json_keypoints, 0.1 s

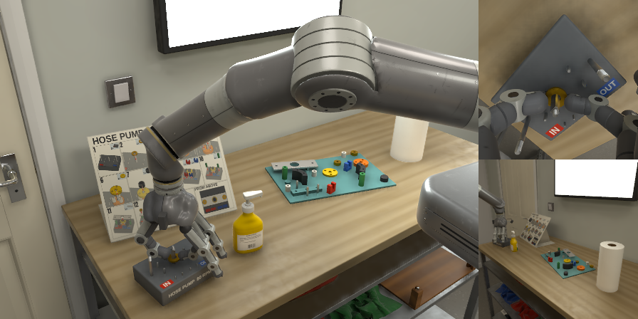R 466 506 889, 1 0 -100, -54 -84 -1, 18, tips 0 -24 158, 30 99 175, 0 17 160, -30 98 175. Base. Camera -308 716 1535, 80 -38 -46, -44 -90 -1
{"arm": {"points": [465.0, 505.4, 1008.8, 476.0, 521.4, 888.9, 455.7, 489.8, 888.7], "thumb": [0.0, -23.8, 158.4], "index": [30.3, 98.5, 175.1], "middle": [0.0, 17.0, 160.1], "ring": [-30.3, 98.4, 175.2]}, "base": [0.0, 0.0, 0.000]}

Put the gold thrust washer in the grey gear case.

{"arm": {"points": [464.6, 505.1, 999.8, 471.8, 515.3, 879.9, 459.3, 495.8, 879.7], "thumb": [0.0, -18.3, 155.9], "index": [30.3, 98.2, 175.2], "middle": [0.0, 9.1, 156.8], "ring": [-30.3, 98.1, 175.3]}}
